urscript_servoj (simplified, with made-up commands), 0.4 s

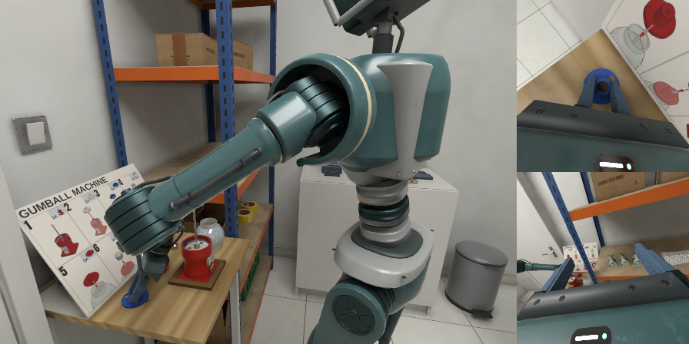R joints 15 34 53 135 -79 89 -10, 345 -318 524, 75 66 -7, 66 -75 -1, 110. L joints 40 53 -75 89 -149 76 119, 439 409 19, 18 46 -87, 94 -35 1, 27. Torso joints 491. Base. Camera -194 625 526, 64 -71 -30, -74 -67 0
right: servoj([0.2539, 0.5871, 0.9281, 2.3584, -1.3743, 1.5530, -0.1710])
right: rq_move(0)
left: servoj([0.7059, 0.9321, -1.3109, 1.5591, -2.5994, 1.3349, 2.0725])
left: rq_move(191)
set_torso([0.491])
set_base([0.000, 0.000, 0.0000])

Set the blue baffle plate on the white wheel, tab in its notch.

left: servoj([0.7457, 1.0180, -1.2880, 1.7135, -2.5682, 1.3928, 2.0041])
left: rq_move(252)
